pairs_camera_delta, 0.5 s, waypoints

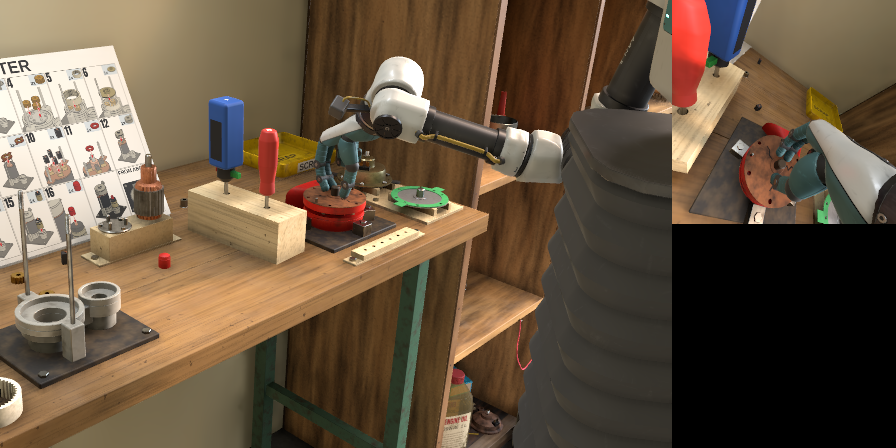R 1 -63 1425, -8 92 38, -64 -34 69, 24, tips 15 28 125, 23 66 125, 6 66 125, -10 40 66, -21 39 60. Base. Camera 557, 7 -92 -38

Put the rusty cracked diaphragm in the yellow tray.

position x=+0 y=+0 z=+0 rotation rx=+0.1 ry=+0.0 rz=+0.0 grip=-15 thumb thumb_x=+0 thumb_y=+9 thumb_z=+0 index index_x=+0 index_y=-9 index_z=+1 middle middle_x=+0 middle_y=-9 middle_z=+1 ring ring_x=+0 ring_y=+0 ring_z=+0 little little_x=+0 little_y=+0 little_z=+0 | base forward=+0 left=+0 turn_left=+0.0
